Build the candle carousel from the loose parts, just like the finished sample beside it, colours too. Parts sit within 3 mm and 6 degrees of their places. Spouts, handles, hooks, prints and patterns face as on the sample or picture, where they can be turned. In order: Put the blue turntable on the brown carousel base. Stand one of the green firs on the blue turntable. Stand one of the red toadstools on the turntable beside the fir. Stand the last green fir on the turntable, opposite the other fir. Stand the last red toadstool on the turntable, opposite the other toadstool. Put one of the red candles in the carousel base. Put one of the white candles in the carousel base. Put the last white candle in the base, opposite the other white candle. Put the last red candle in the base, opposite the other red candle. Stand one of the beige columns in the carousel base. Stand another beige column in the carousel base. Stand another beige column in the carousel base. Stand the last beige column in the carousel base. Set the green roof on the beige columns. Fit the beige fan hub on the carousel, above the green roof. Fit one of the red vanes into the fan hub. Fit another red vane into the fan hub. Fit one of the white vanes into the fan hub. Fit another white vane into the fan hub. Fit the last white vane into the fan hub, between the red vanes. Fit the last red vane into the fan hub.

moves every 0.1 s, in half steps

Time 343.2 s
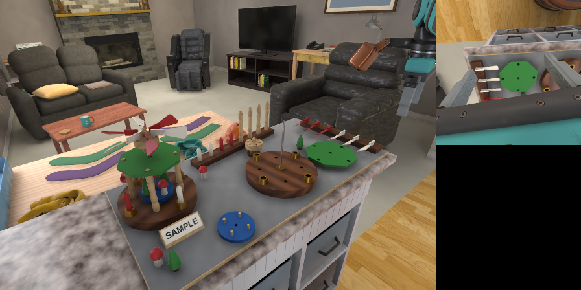C529 R623564404500600500429500430110

R500498497500500500497
R483498503
R456496513500502500495
R418496529
R383496542500504500494
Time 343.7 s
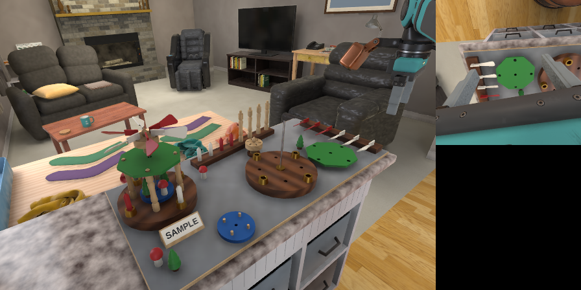C529 R617564406500600500428500430101

R361496552501506501500
R347496555501506501494
R342494557501506501500
R341494557501506501495
R341496558501506501500
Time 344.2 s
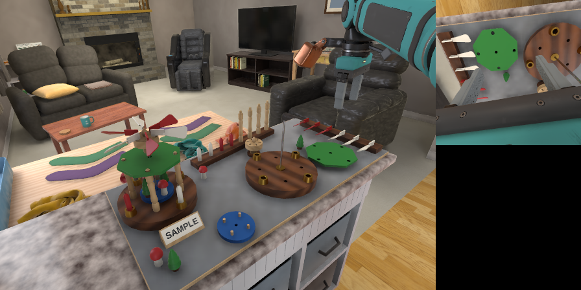C529 R585563418501600500425500433084

R342496560501506501496
R352496553502506501500
R370496546
R401496536502504501500
R431496523
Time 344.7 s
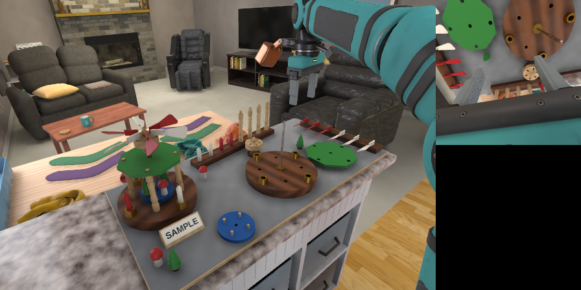C529 R560563428501600500423501436080

R459498515
R478496505
hold
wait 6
R501496496
R502494494
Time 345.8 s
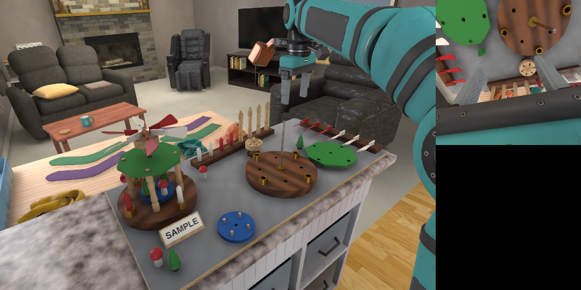C529 R555563430500600500423500436080

hold
hold
hold
hold
E511508
E536529
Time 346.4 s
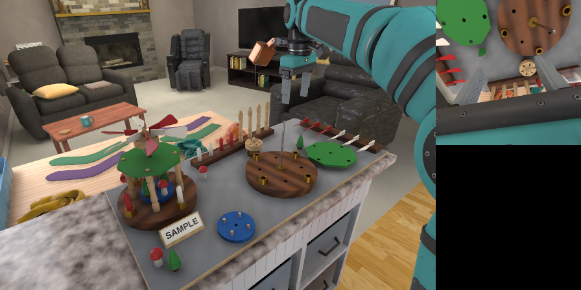C529 R555563430500600500423500436080

E568554
E591574
E595577
E577562
hold
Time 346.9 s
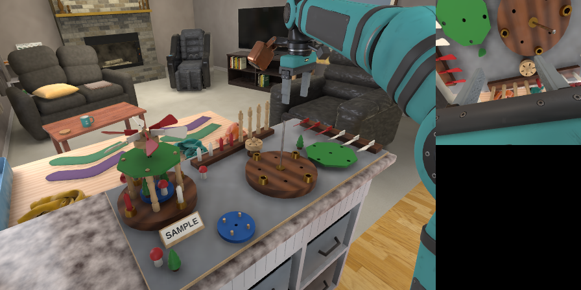C529 R555563430500600500423500436080

hold
hold
hold
hold
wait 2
E493504
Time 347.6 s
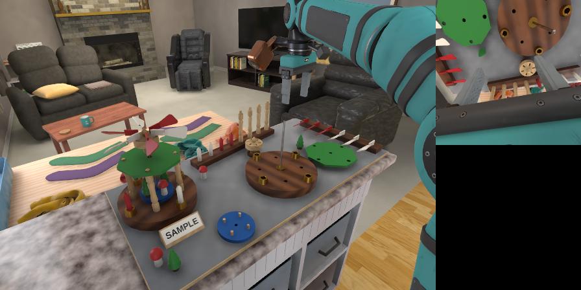C529 R555563430500600500423500436080

E471516
E438535
E405555
E382568
E376571
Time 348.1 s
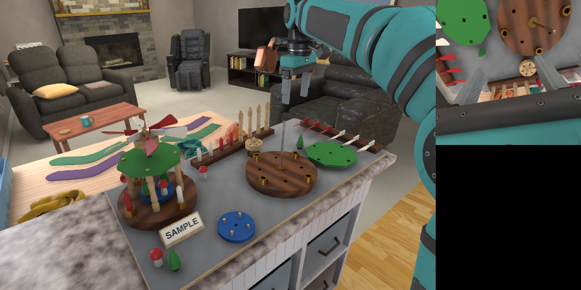C529 R555563430500600500423500436080

E388564
E417547
hold
hold
hold
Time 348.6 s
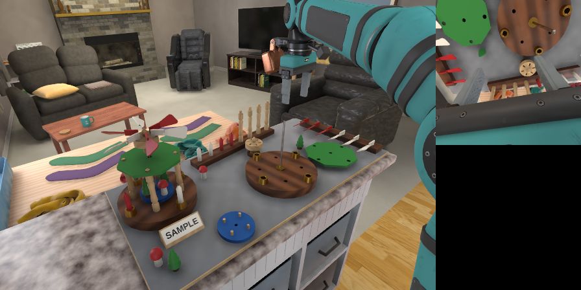C529 R555563430500600500423500436080

hold
hold
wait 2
R482502475498490499497
R464506449497478497500
R436512415495460496500
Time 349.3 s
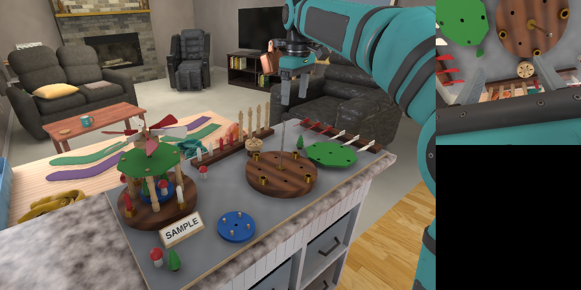C529 R554563428500600500424500435077

R419514389494448495494
R408516374494438494500
R406516368494436492500
R404516365494434492500
R404518366495434491495
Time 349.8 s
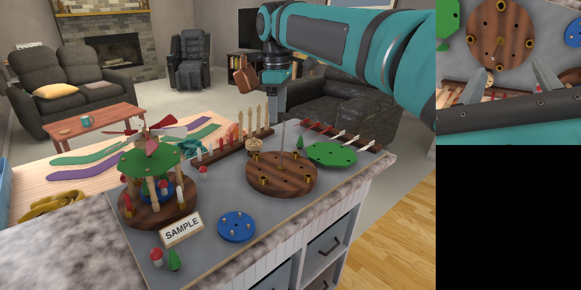C529 R536567404506600497458500409071

R406526370497434493500
R410536373497438492500
R416556381498442492500
R421574390499446494500
R427596400499450494500
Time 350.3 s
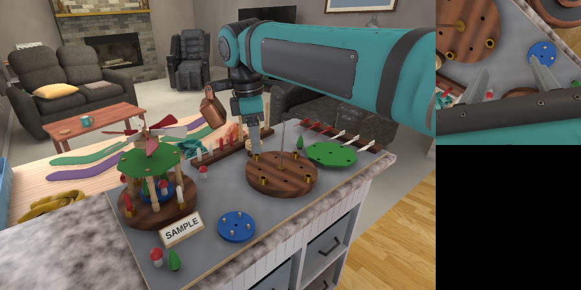C529 R518576380514599500499500400066

R431610407500454494500
R433620410500456494500
R436620414500456496500
R445608423501462496500
R452592435500468498500
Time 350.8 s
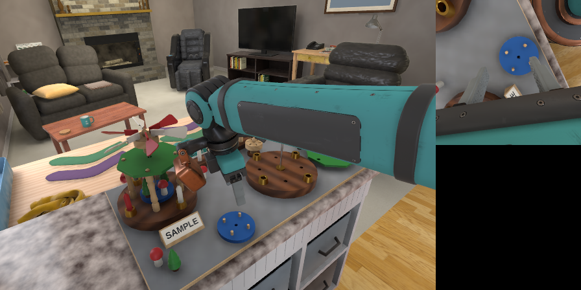C529 R506596364517598505527500404066

R467566452501476498500
R477544469500484500500
R488524482
hold
hold
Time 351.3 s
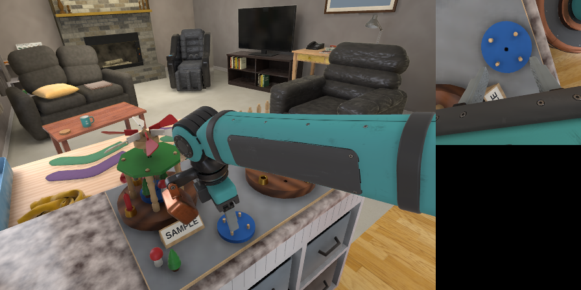C529 R500608356518598508540500408066

hold
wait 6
R504506502
R504516502500498500500
R504530500
R504536500
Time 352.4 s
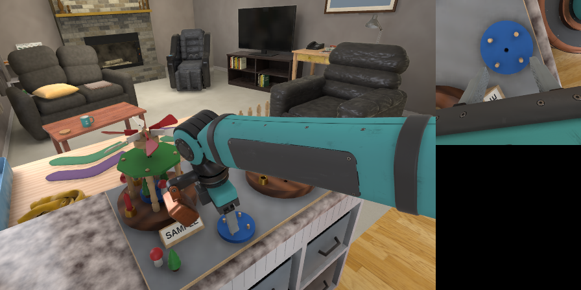C529 R500610356517598508541500409066

R503534499
R503526499
R501516498
hold
hold
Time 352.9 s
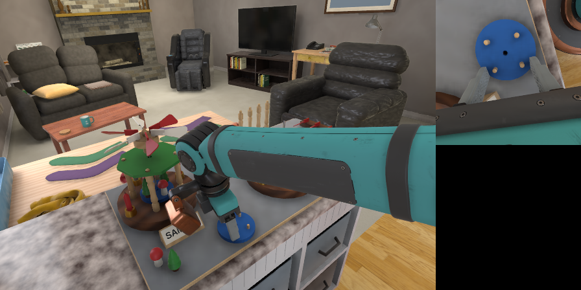C529 R500616356517598508541500409066

R501498498500500500473
hold
hold
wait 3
R503494499
R503488499
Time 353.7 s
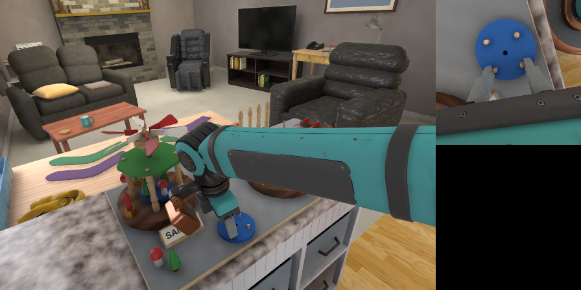C529 R500616356517598508541500409049

R501480498
R502468501
R512434516500504500500
R525396533500508500500
R534366546500510500500
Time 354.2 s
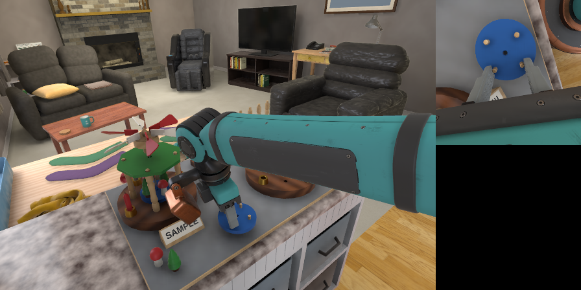C529 R502607358517598507540500408049

R537354551500512500500
R539350553501512498500
R539350554501512498500
R543350557501512498500
R546356563501514498500
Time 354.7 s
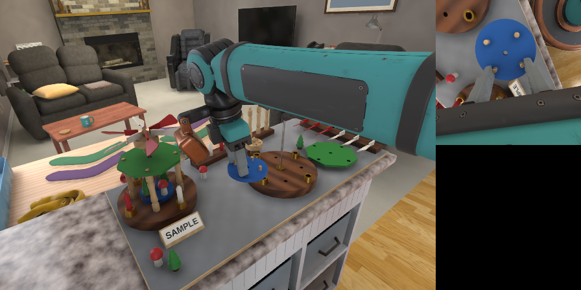C529 R508581368517598506533500406049

R553378573501516498500
R560406582501518498500
R569444597501522498500
R578474610501524498500
R587500621500526498500
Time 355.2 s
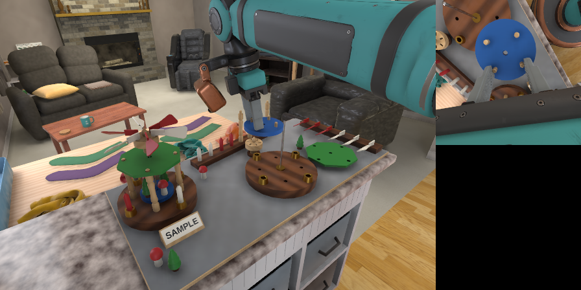C529 R521560386518598503519499402049

R589516626500526498500
R583522615500524498500
R571522597500522498500
R552516569502516500500
R535512546502510500500
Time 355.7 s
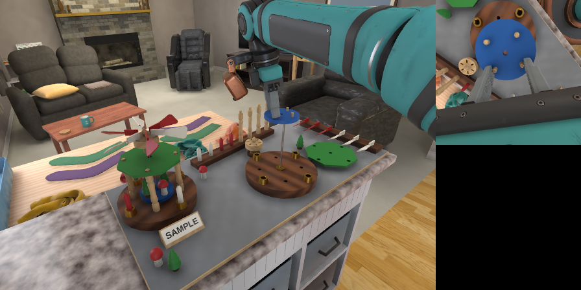C529 R536564408519598499503499400049

R519506525
hold
hold
hold
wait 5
R498496496
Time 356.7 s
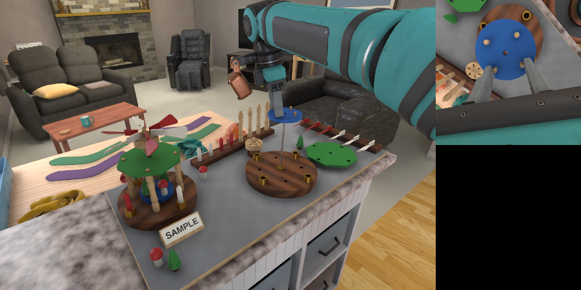C529 R538565411519598500502500400049

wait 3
R500498496
hold
hold
R500500496
R500504496
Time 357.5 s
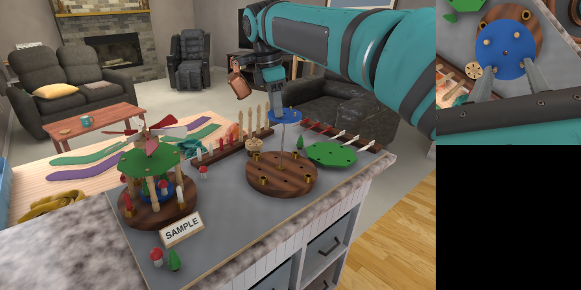C529 R538565411519598500502499400049

R500508496
R500508496500502498500
R500508496
R500508498
R500508498502500500500
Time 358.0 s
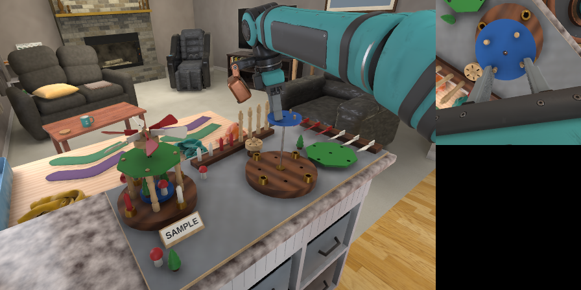C529 R538567411520598500501499400049

R502506498
R502506496
R500506496
R500506496
R500508498
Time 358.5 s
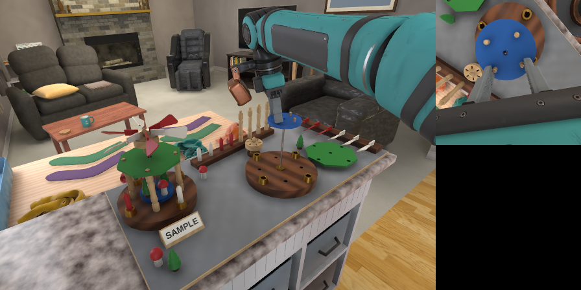C529 R538569411519598500501500400049

R500506498
hold
hold
R500498496
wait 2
R500520496
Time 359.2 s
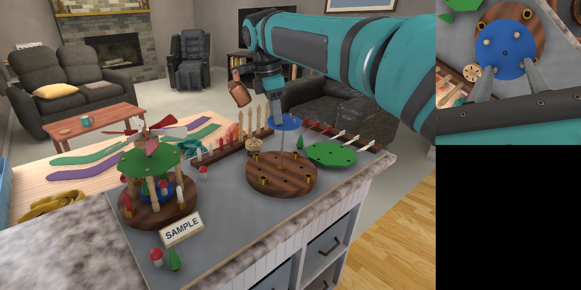C529 R538570411519598500501500400049

R500544496
R500572498
R500588498
R500598498
R500602496
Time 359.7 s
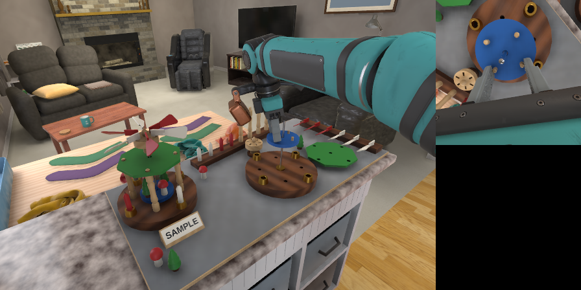C529 R538586411519598500501500400049

R500602496
R500600496
R500588496
R500572496
R500550498
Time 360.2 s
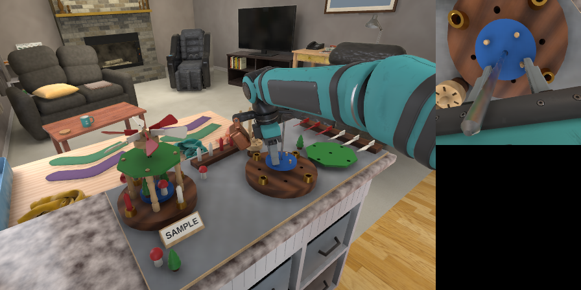C529 R538603411520598500501500400049

R500534498
R500518498
hold
hold
hold
hold
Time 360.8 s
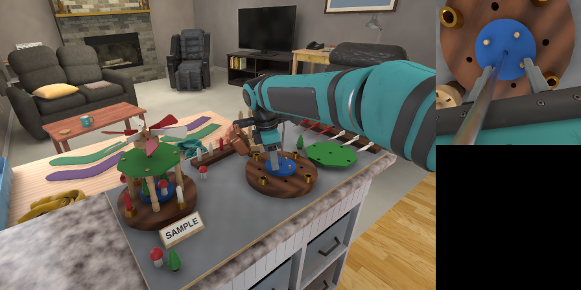C529 R538608411519598500501500400049

R500498496500500500513
hold
hold
R500496498
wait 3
R500492498
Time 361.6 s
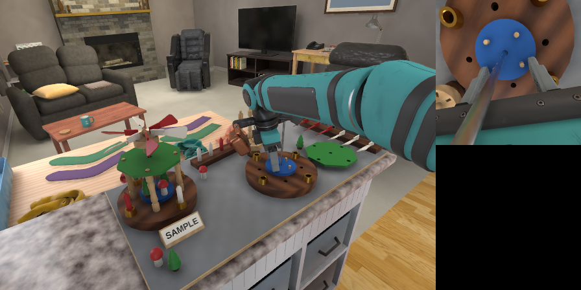C529 R538608411519598500501500400062

R500484498
R500472498
R500460496500502500497
R500424496500514500500
R500388496500526502500
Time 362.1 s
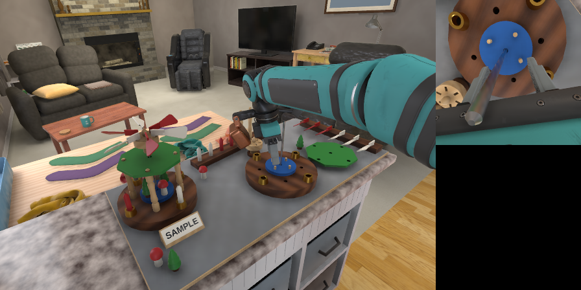C529 R538600411519598500497500400059

R500358496500536502500
R500348496500540502497
R504350500500542500500
R509360509500542500497
R524380525500542500500
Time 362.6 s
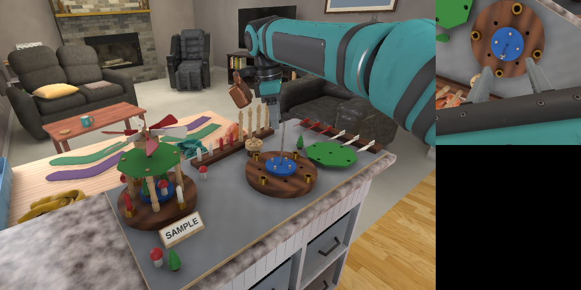C529 R538574411517598495473500404053

R538404546500542500496
R558436571500542500500
R573464589500544500496
R584492602500544500500
R588514605500544500500
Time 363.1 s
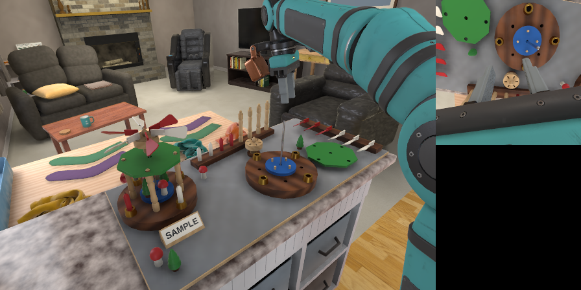C529 R549561425515598490446500416045

R581538598501542502500
R572562586503542500500
R561588571503542500500
R551610561501542499500
R545626554501542499500
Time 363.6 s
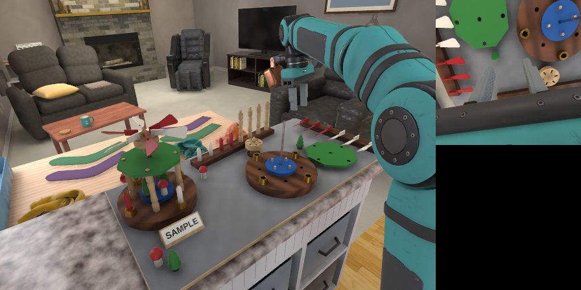C529 R563574442510599487424500435045

R542632549501540498500
R536620542503536500500
R530600534502530501500
R521572524502522501500
R515548515502516501500
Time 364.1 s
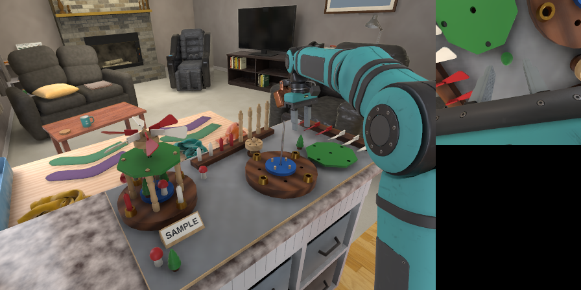C529 R570597451507599485411500455045

R510524507
hold
hold
hold
hold
R499510497
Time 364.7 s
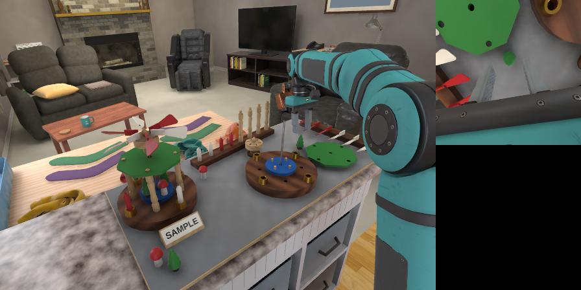C529 R571601452506599486409500459045

R499524497
R498546499
R498560499
R499560497
R501550498
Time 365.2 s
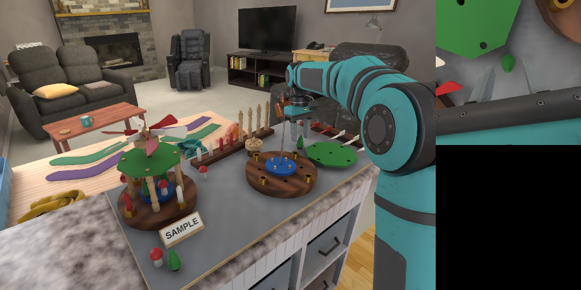C529 R571611453506599486409500459045

R502530496
hold
hold
R499498497500500500471
hold
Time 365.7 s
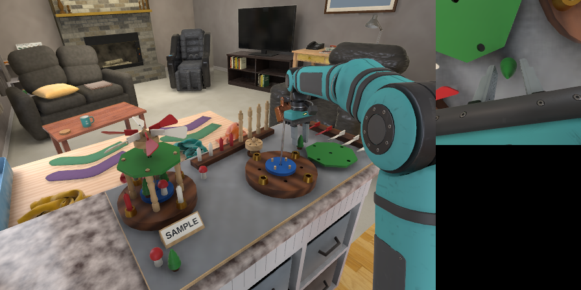C529 R571614452506599486409500459027

hold
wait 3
R499492497
R499486497
R500480496
R499472493500504500500
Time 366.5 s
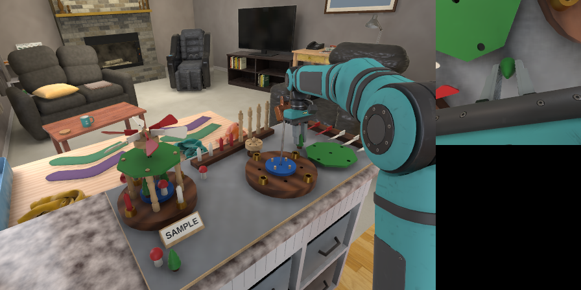C529 R571613452506599485409500459022

R492460479500524500500
R483448460500550500500
R476440444500570500500
R471436436500580500500
R470440434500584500500
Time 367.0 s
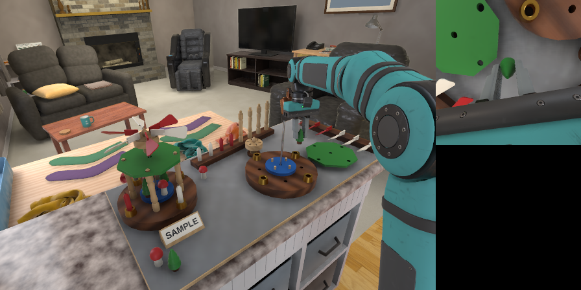C529 R569605447503599484401500484022

R469444432500586500500
R469452434500586500500
R471460435500584500500
R471472437500582500500
R472482440500580500500
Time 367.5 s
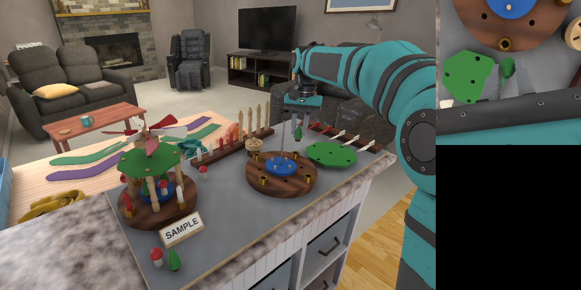C529 R562595434494599486409500541022

R473490440500580500500
R474496440500580500500
R472500440500580500500
R473504439500582500500
R471508438502584501500
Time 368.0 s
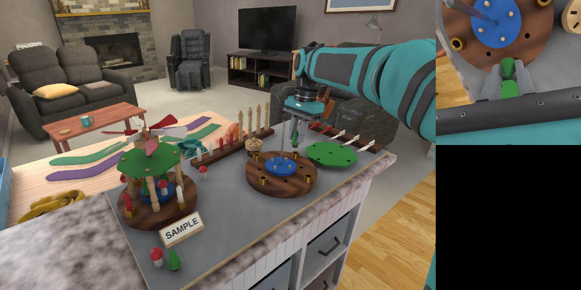C529 R556594421487599492449500586022

R472510437502586501500
R473512438500586500500
R473514437499582502500
R477512445500574502500
R481510453500562500500
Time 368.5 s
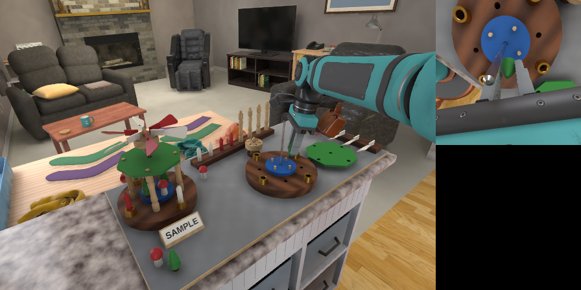C529 R551597410484599501505500600022

R486508467500546500500
R491504477500530500500
R495502487
hold
R498498494500502500500
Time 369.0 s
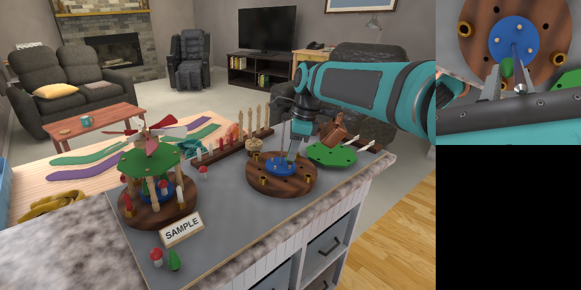C529 R549599405485599504526500597022

hold
hold
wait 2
R501500498
R501504498
R501508498
